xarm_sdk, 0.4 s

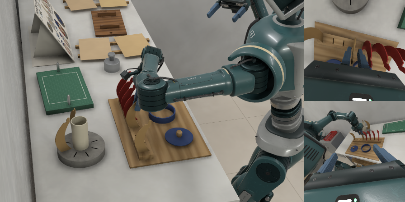R 330 -193 347, 14 93 -34, 96 -21 -19, 110. L 451 236 128, 16 17 -97, 72 -70 0, 20. Base. Camera -306 1463 1161, 40 -71 -57, -86 -51 3
right.set_servo_cartesian([330.1, -192.8, 347.4, -150.7, -67.3, 50.2])
right.set_gripper_position(850)
left.set_servo_cartesian([450.8, 235.7, 128.1, -179.8, -13.8, 45.6])
left.set_gripper_position(152)
base.move(0.0, 0.0, 0.0)

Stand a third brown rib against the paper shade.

right.set_servo_cartesian([330.3, -193.0, 347.2, -150.7, -67.3, 50.2])
left.set_servo_cartesian([451.7, 236.3, 125.4, -179.9, -13.8, 45.7])
base.move(0.0, 0.1, 0.0)
